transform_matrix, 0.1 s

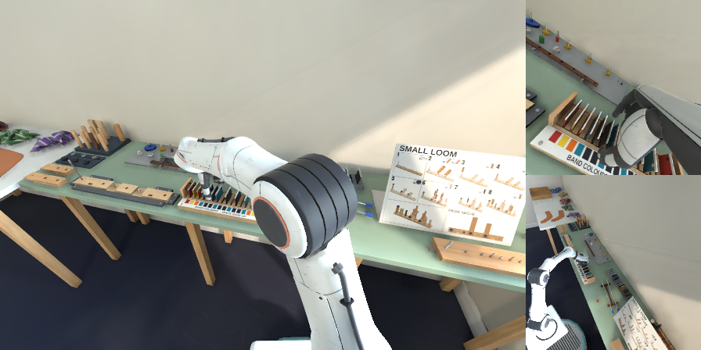R 659 345 73, 3 6 -100, 97 -26 2, 51, tips 21 16 177, 21 116 178, 9 62 105, -14 58 93, -31 57 82. Camera 28 157 643, 78 -1 -62, -1 -100 0
matrix: 0.254 0.967 0.033 0.659 0.965 -0.256 0.063 0.345 0.070 0.016 -0.997 0.073; gripper: 0.051; thumb: 0.021 0.016 0.177; index: 0.021 0.116 0.178; middle: 0.009 0.062 0.105; ring: -0.014 0.058 0.093; little: -0.031 0.057 0.082

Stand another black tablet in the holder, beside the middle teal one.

matrix: 0.254 0.967 0.034 0.659 0.965 -0.256 0.063 0.346 0.070 0.016 -0.997 0.085; thumb: 0.022 0.016 0.177; index: 0.021 0.117 0.178; little: -0.030 0.056 0.084
